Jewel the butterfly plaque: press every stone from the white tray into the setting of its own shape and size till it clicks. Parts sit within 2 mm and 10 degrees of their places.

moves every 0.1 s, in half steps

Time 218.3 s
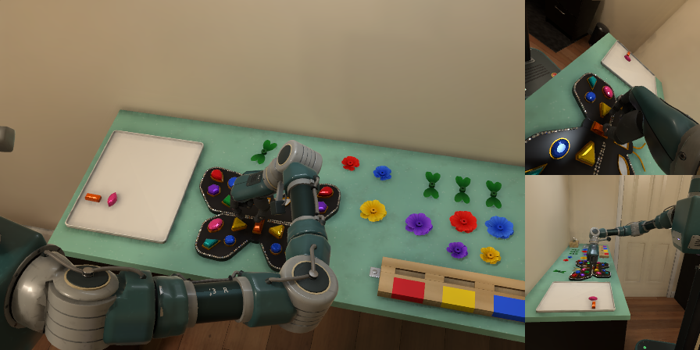C549 R483786467499600501403498526009t516530624i515566626m506543574r490541566l478539559e506728384

R493490497498506502500
R480482503500516502500t499494501
R461476507502528502500t500498500
R439482509502534502500t501502499
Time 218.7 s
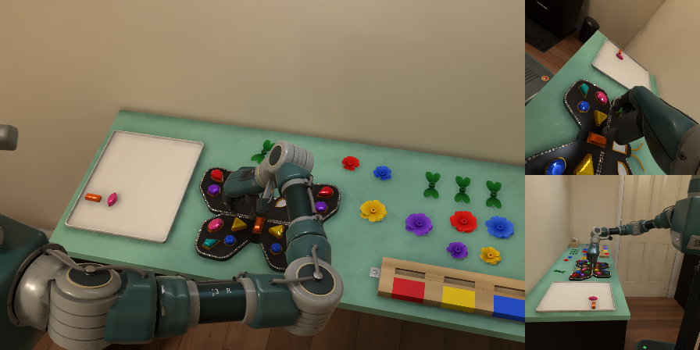C549 R477783468498600501408498540015t514525625i515566626m506543574r490541566l478539559e508726382

R427488515502536502500
R422496518500536500500
R418500518500536500500
R416500519500536500500e496500515
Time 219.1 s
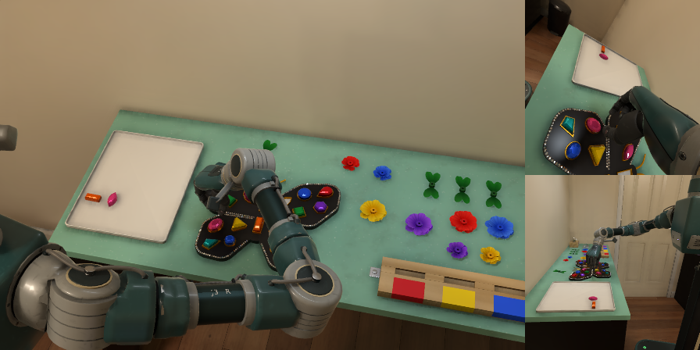C549 R463782471498600501420498560013t515527624i515566626m506543574r490541566l478539559e508727381

R416500519500536500500
R414498521502536502500
R414500519502536502500
R416500519500536500500
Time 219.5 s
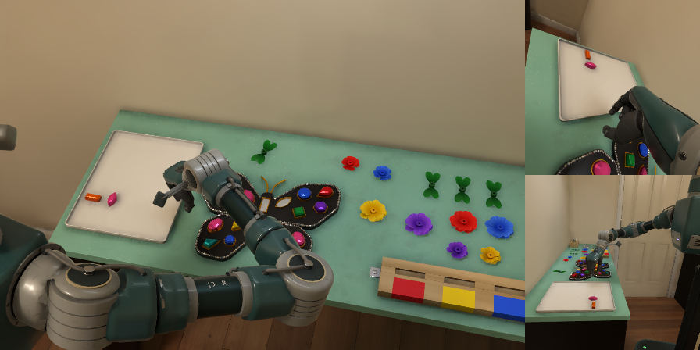C549 R443783476499600502441497581013t515527624i515566626m506543574r490541566l478539559e505729388

R416498519500536500500
R416500519500536500500
R418500520500536500500
R418500520502536500500
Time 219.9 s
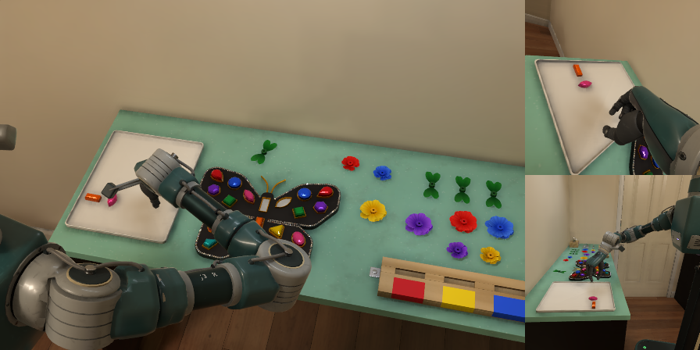C549 R426783481499600502465498593013t515527624i515566626m506543574r490541566l478539559e497737399

R416500521502536500500
R416498519500536500500e430536565
R416498521500536498500e424530566
R416500521502536498500e416528563
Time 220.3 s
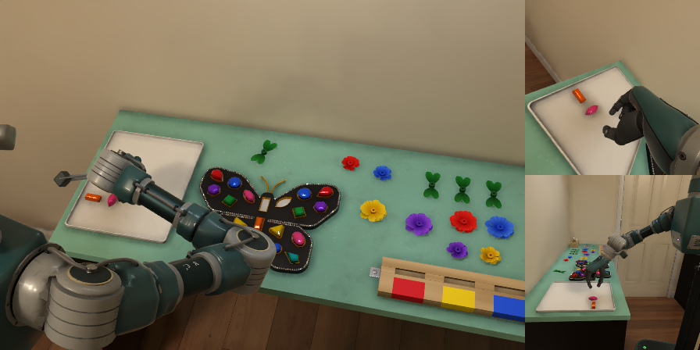C549 R410782485500600503487497599013t515527624i515566626m506543574r490541566l478539559e482746412

R418502518502536498500
R422504518500536500500
R428508517500534500500
R445516512500530498500
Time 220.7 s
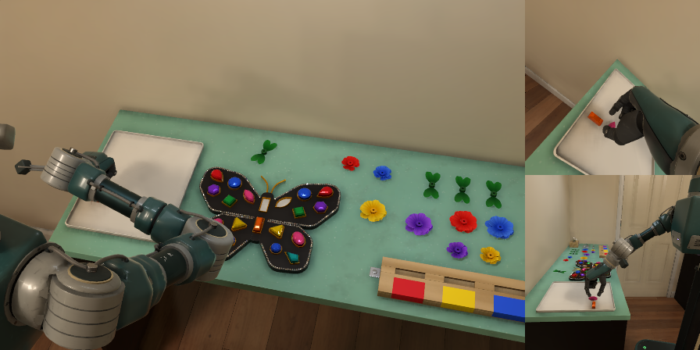C549 R392784489501600503517497599013t515527624i515566626m506543574r490541566l478539559e462751423

R465520506502526498500
R482528503502516500500
R494532501
R500528500e501504496
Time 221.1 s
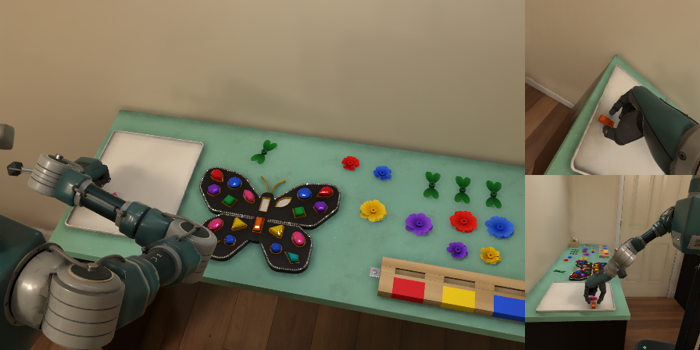C549 R389790490502600503526497596013t515527624i515566626m506543574r490541566l478539559e454754424

R500520498
R500510498
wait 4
R500502500
hold
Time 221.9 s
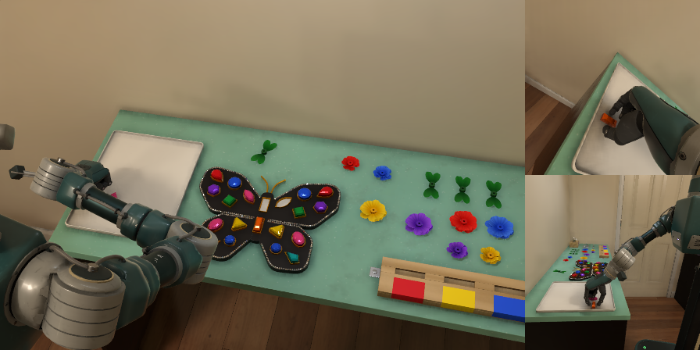C549 R389791490501600503526497596013t515527624i515566626m506543574r490541566l478539559e454755423

hold
Rt500503500i500497500
R500502498t500505500i500495500
Ri500494500
Rt500505500i500494500
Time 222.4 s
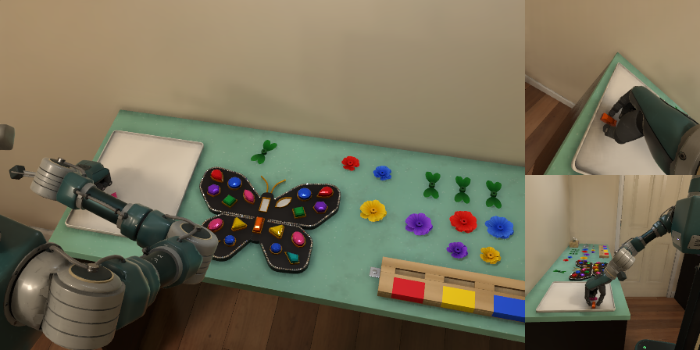C549 R389791490501600503526497596007t515530625i515562626m506543574r490541566l478539559e454755423

Rt500505500i501494500
Rt500505500i501494500
Rt500503499i500497499
Rt501507497i501493497m500500499r500500499l501500499
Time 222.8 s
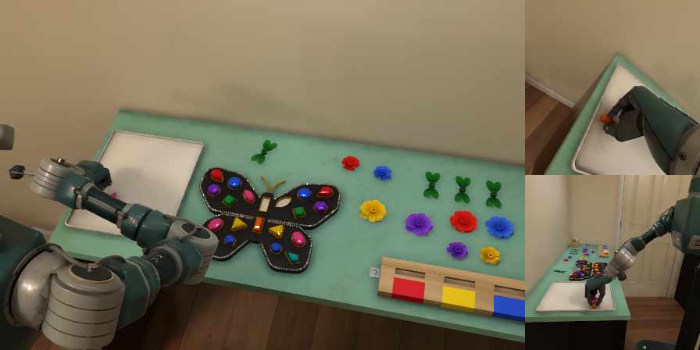C549 R389791490501600503526497596004t515532625i516558626m506543574r490541566l478539559e454755423

Rt501511496i502489496m500500497r500500497l501500497
Rt501513496i502489496
Rm500500497r500500497l501500497
Rt501512497m500500497r500500497
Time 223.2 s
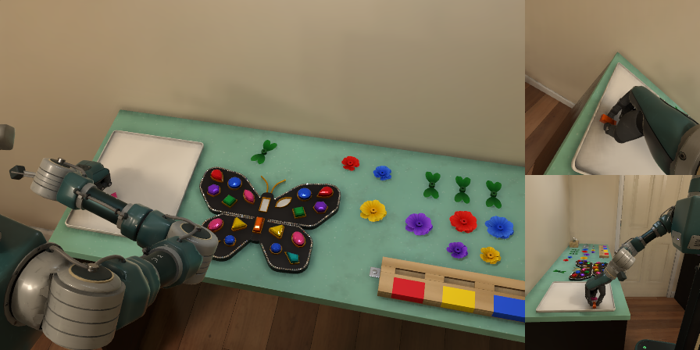C549 R389792490501600503526497596002t515533624i516557626m506543571r490540563l479539557e454755423

Rm500500497l500500498
Rm500500497r500500497l500500498
hold
R500498500m500500497r500501497l500501498
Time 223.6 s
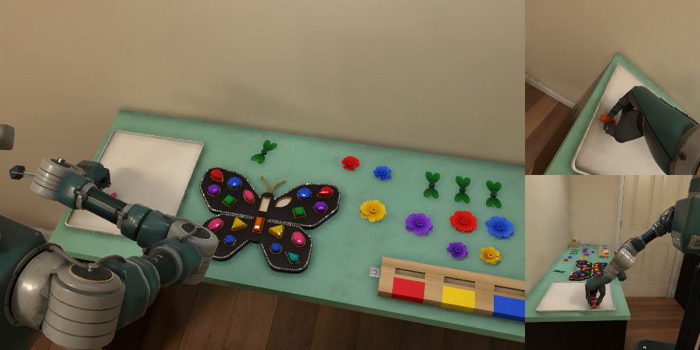C549 R389792490501600503526497596002t515533624i516557626m507544567r490540559l479539553e454755423

R500486500500498500500
R502470498500494500500m500500497r500501498l500501498
R519462495500482500500
R542464495500468500500
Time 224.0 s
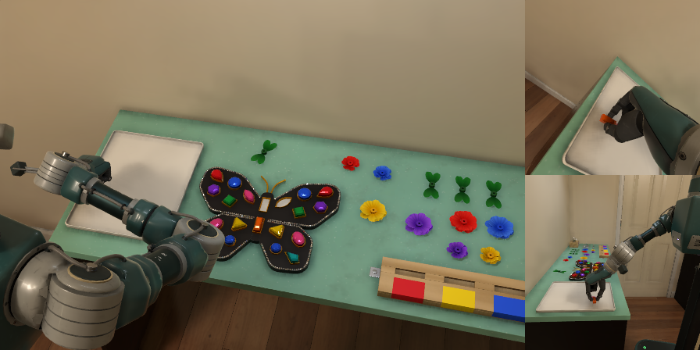C549 R392786490501600503517497599002t515533624i516557626m507544564r490541557l478541551e458753424

R566472493500462500500m500501499r499501499l500501499
R581484490500462500500e600468458
R591492488500462500500e604464447
R596496489500462500500e597462438
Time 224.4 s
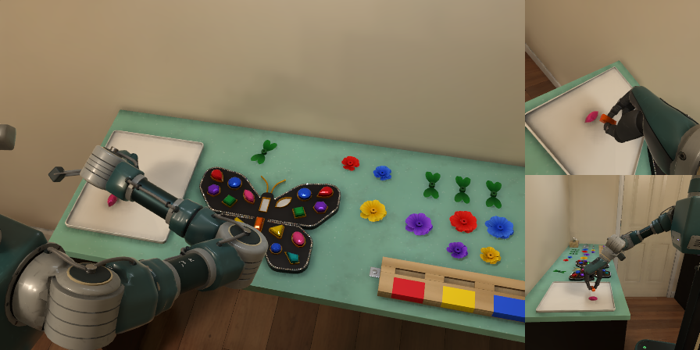C549 R411783488501600503488497599003t515533624i516557626m507545563r490542556l478542551e478746415

R596498489500462502500e588460434
R594498490500462502500e578456436
R594500490500462500500e569454439
R594500490500462500500
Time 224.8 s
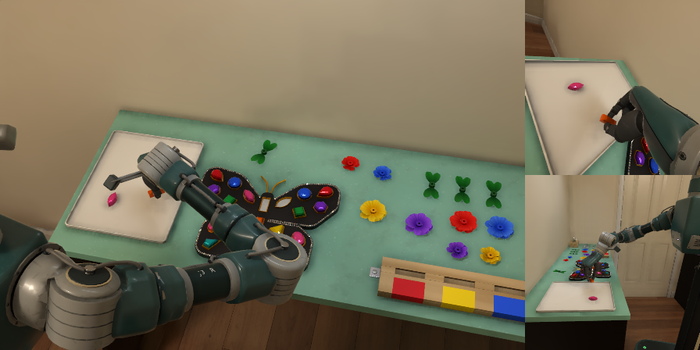C549 R431783486499600503461497592003t515533624i516557626m507545563r490542556l478542551e495737402

R596500489500462500500
R596498489500462500500
R596498489500462500500
R594500490500462500500
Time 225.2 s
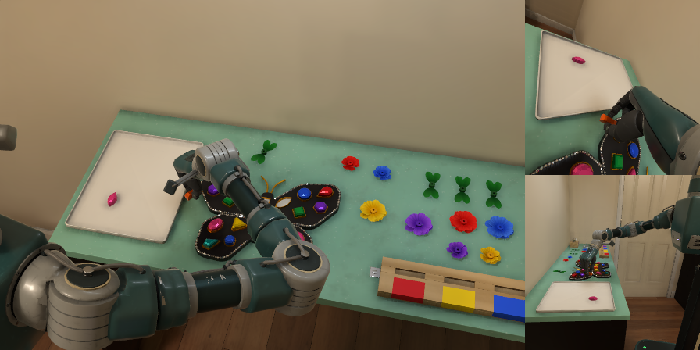C549 R453783484498600503437497578003t515533624i516557626m507545563r490542556l478542551e504728392

R594498490500460500500
R594498490500460500500
R593500488500460500500
R593500488500460498500
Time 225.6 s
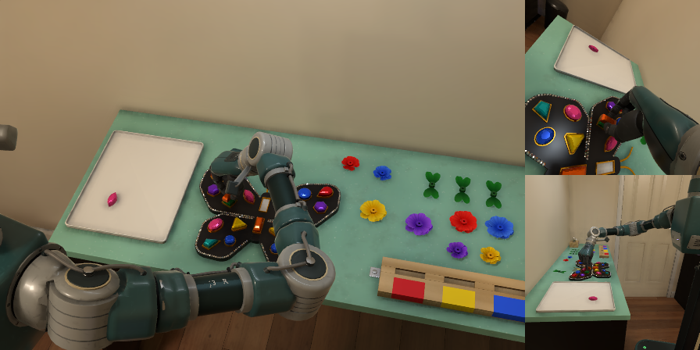C549 R473783481497600502417496556003t515533624i516557626m507545563r490542556l478542551e505727389

R588502491500462498500
R578504492500462498500
R558510494500464500500
R538514495500472500500
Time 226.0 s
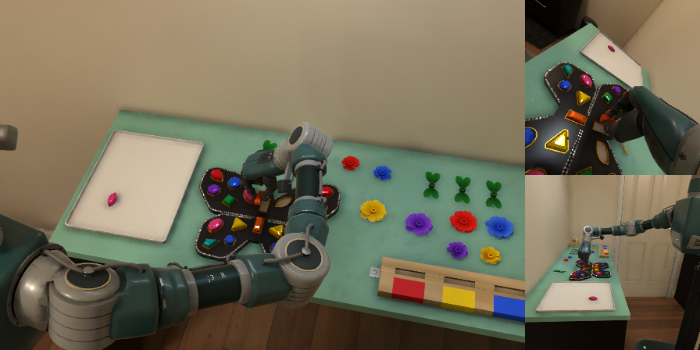C549 R489785480496600502406495532003t515533624i516557626m507545563r490542556l478542551e503727394

R518516497500484498500
R504514497
R498512498
R496508499t503512497r500501500e499496508
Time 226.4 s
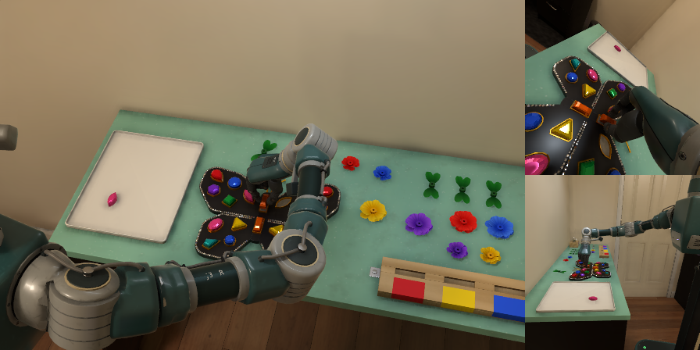C549 R490788480497600502404496528003t515533624i516557626m507545563r490542556l478542551e502728397

R498504498
hold
hold
hold
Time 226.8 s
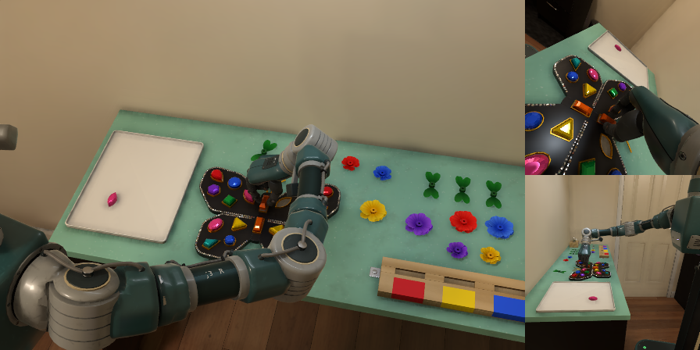C549 R490788480497600501404496528003t516533625i516557626m507545563r490543556l478542551e502727397

hold
R496498501t501512496
hold
R496496499
hold
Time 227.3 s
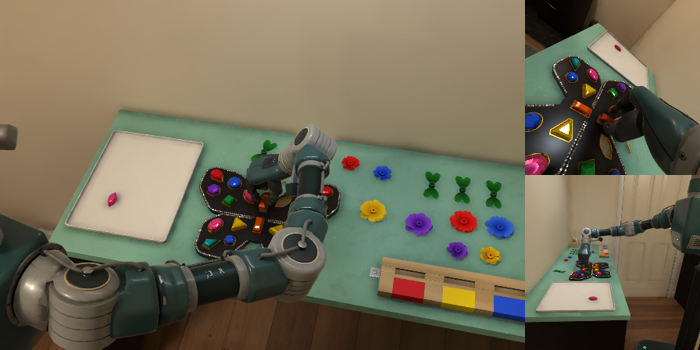C549 R490788480497600501404496528003t516533624i516557626m507545563r490543556l478542551e502727397

hold
hold
R498502500498498500500
R498506500t500511497
R496510499
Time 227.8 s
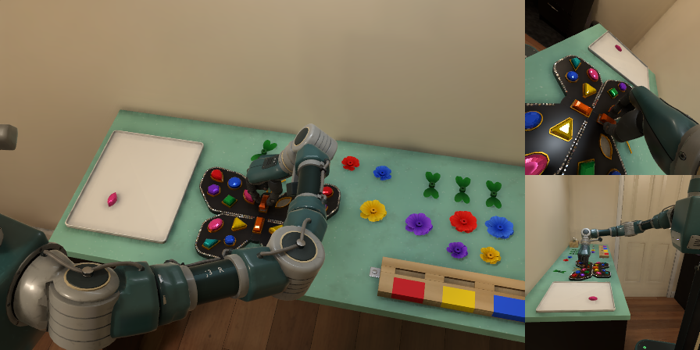C549 R490789480496600501404496527003t516533624i516557626m507545563r490543556l478542551e502727398

R497510496
R498506498
R496502499500498498500
hold
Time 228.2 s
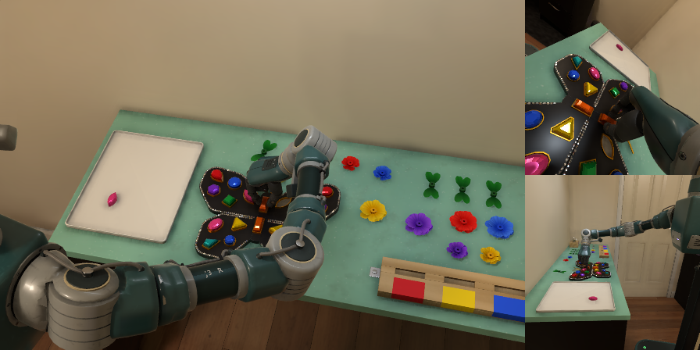C549 R490790480497600501404497527003t515533624i516557625m507545563r490543556l478542551e501728398

hold
Rt501506498i501494498
R498500498t499500500i500500501
Rt500499500i500501500
Rt500499500i500502500
R498498498t500498500i500502499
R498496498t500497500i499503500
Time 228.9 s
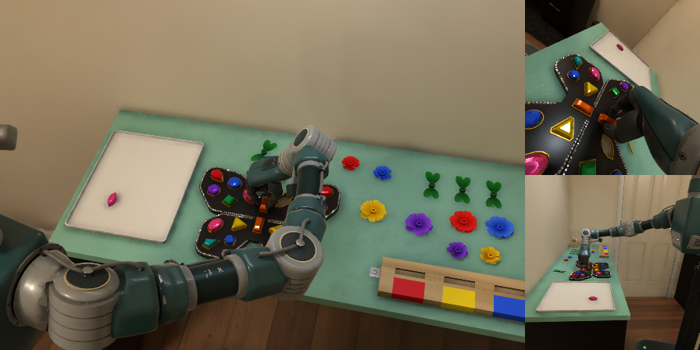C549 R490790480497600500404497527006t515530625i516559626m507545563r490543556l478542551e501728398

R498486498t500495500i499506500m500500502r500499502l500499503
R496476499t500498500m500499507r500498506
R490476502t500501500m500500505r500499505l501498506
R483482505m500500503l501499503
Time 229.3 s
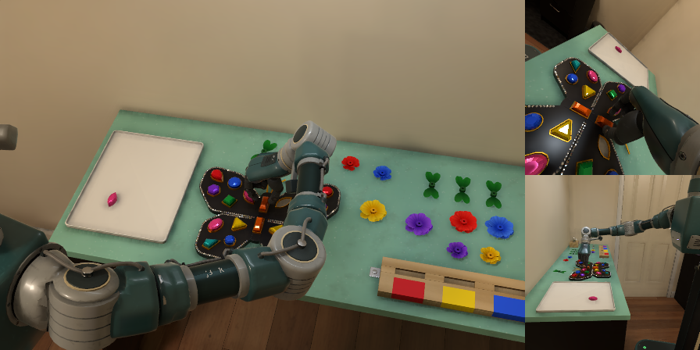C549 R490786480497600500404497527012t515527625i515565626m507544568r490541560l478540553e502726398

R477490508m500500502r500500502
R477498508r500500502l500500502
R484508503m499500502r500500502
R492514499m499500502r500500502
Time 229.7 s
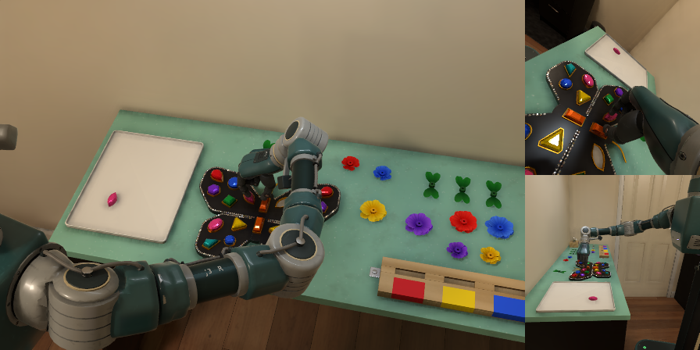C549 R486786481497600500404497527011t515529625i515565626m507544570r490541564l478539557e502727399

R498516498m500500502l500500502
R498520498m500500502r500499501
R498524498m500500502r500499501l501500501
R497526496m500500502r500499501
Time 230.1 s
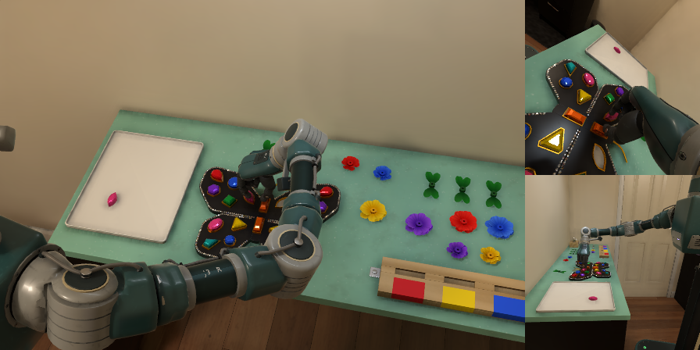C549 R486786481498600501404498527010t516529624i515565626m506544572r490541565l478539559e501727399

hold
R495524497498500502500t499499500
hold
hold
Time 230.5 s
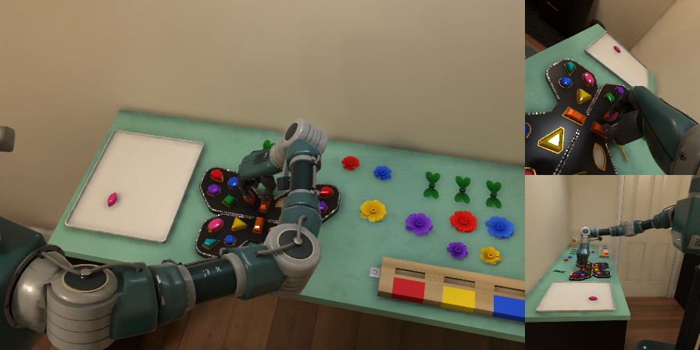C549 R486787482498600500404498527010t516529624i515565626m506544574r490540566l479539559e501727400

R495506495t498495501i500503500
R491488495t498494501
R473480499
R451476500t500498500
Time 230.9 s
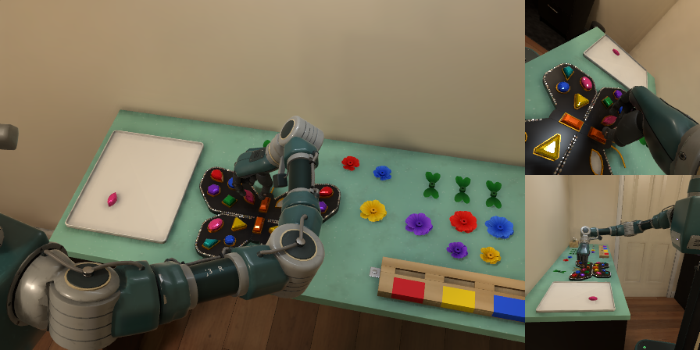C549 R482784482497600500404497527017t514524624i515568626m506544574r490540566l479539559e501727399

R427482503t501501500e502496498
R410490506502502500500e499500504
R400496507e493504509
R396498508
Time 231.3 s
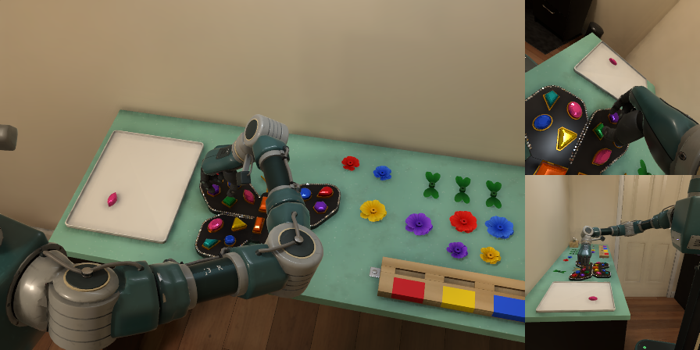C549 R464782483498600501404498528016t515525624i515568626m506544574r490540566l479539559e501727399

R396500508500502502500
R394500506
R394500506
R394498508
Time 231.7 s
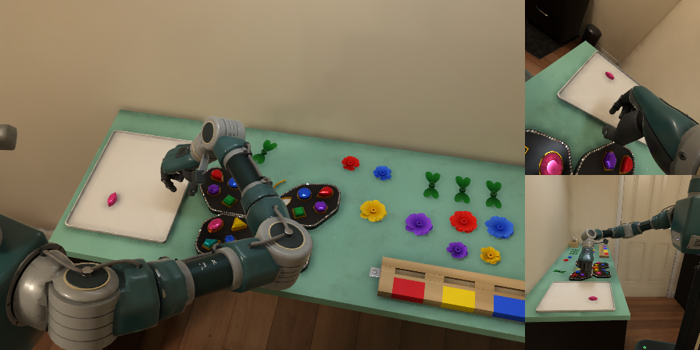C549 R441783485497600501404497528016t515525624i515568626m506544574r490540566l479539559e497730405

R396498508e474504537
R396500508500502500500
R396500508
R395500506
